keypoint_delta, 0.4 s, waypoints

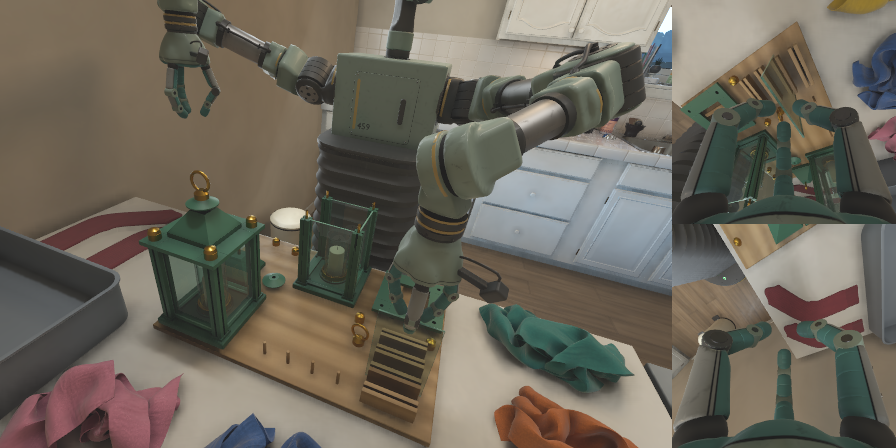R -307 170 753, 0 100 0, -98 0 -22, 34, tips 0 -25 146, 22 13 146, -22 13 146. L 147 347 351, 1 100 2, -36 2 -93, 23, tips 0 20 147, 16 -10 146, -17 -10 147. Base. Camera 530, 5 50 87, 100 -9 0

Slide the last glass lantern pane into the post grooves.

R500500500505500501496500499i500501500m500500500 L500515500501501503498501495t500500499i500501499m500500500 B500500500
